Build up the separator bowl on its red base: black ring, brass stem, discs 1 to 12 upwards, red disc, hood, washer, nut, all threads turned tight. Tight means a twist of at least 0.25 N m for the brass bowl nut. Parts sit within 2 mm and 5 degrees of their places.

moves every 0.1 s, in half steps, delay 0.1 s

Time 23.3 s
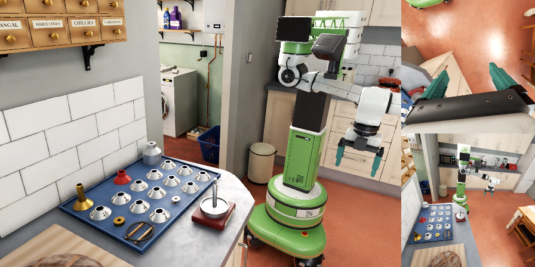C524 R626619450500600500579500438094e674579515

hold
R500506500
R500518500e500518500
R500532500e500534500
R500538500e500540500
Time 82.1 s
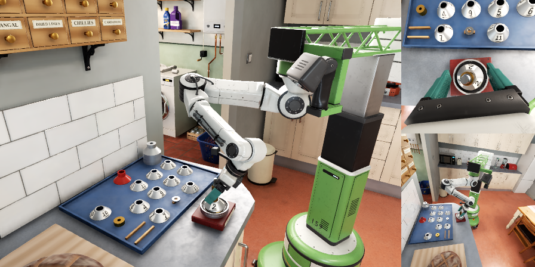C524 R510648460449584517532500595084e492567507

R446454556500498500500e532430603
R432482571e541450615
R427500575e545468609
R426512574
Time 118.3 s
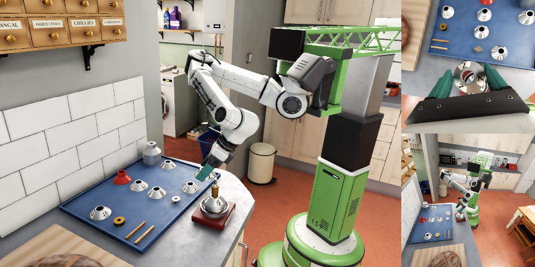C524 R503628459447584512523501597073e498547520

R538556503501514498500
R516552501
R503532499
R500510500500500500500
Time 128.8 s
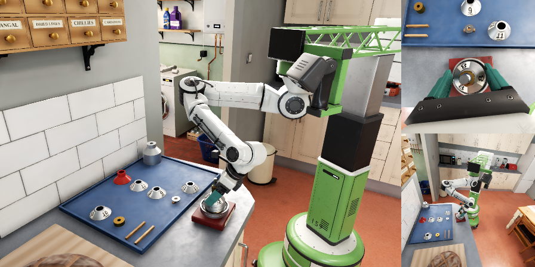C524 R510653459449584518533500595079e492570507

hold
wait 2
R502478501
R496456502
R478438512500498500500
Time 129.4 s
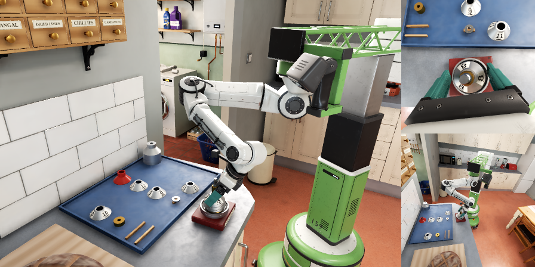C524 R510652459449584518533500595084e492569507

R455434524
R429456538
R412488546500498500500e533460594
R407512550e531480586
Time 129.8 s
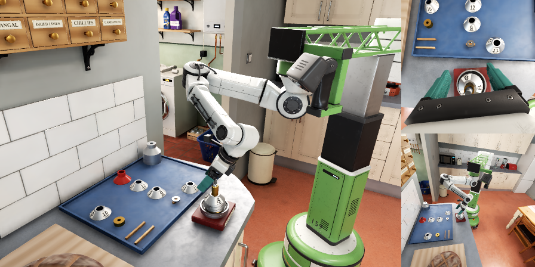C524 R501640464449584517532500595084e496557520

R407522550499498502500e529494575
R408532549499498502500
R411536548500496500500
R412538546
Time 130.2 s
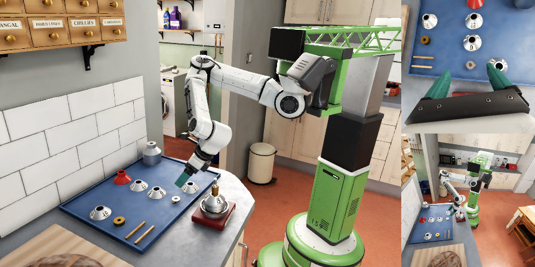C524 R479645476448584516530500595084e503556539

R412538546
R412536546499498502500
R418536545e507520519
R442538532
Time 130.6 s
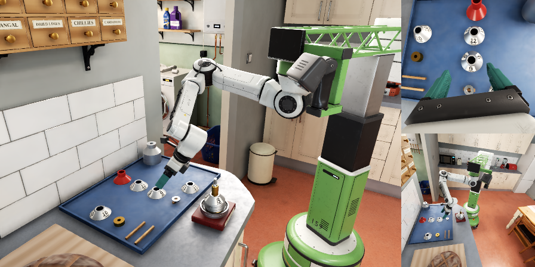C524 R460654486448584516529500596084e505561545

R471538517500498500500
R491524504
R497508501
hold
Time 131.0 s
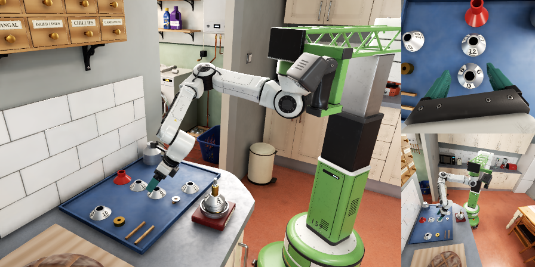C524 R454660489448584515528500596084e505564546

hold
R502514501
R502530501
R500536500
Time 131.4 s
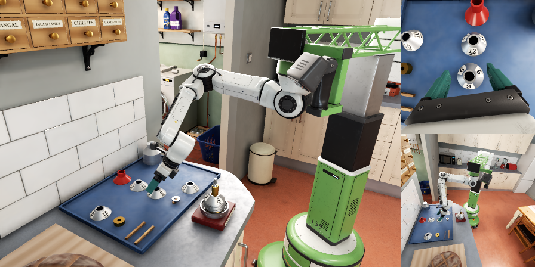C524 R454663489448584515528500596084e504567546

R499532502
R502528501
R500520500
R501512498
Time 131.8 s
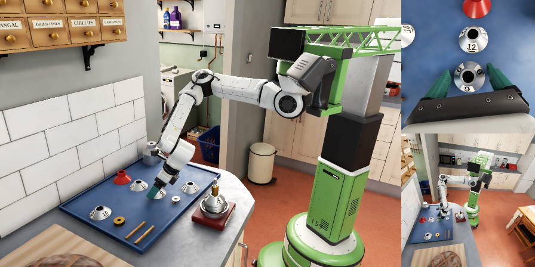C524 R454669490448584515528500596084e504571545

hold
hold
R502502501500500500484
hold
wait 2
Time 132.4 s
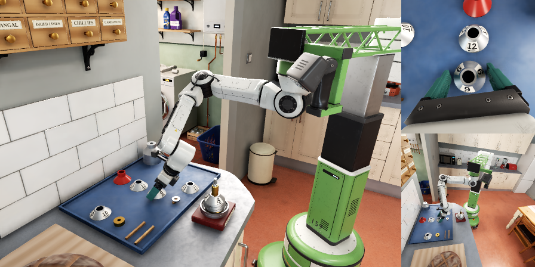C524 R453670489447584515527500596083e504572545

hold
hold
R500498500
R500480500
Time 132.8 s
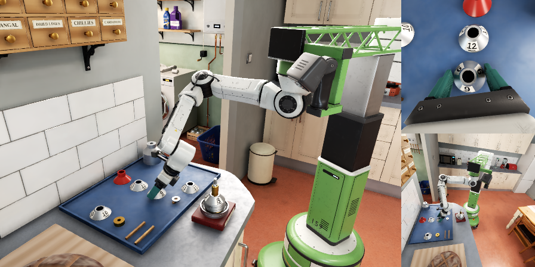C524 R454670489447584515528500596073e504572545

R504456498
R521430489e506444499
R542416479500502500500
R561420467
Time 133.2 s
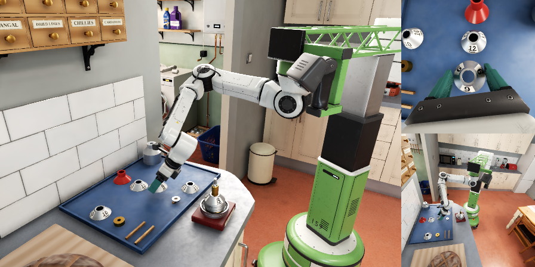C524 R456659488447584515528500596073e505565546

R574430461500502500500
R580436458
R581436457500502500500
R581436457e493456462
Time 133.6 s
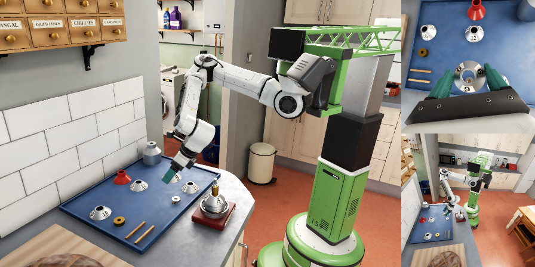C524 R475642478447584515529501596073e505552542

R581438457501502498500
R582444455501502498500e485484453
R586452453500504500500e476510452
R592466451e469516429
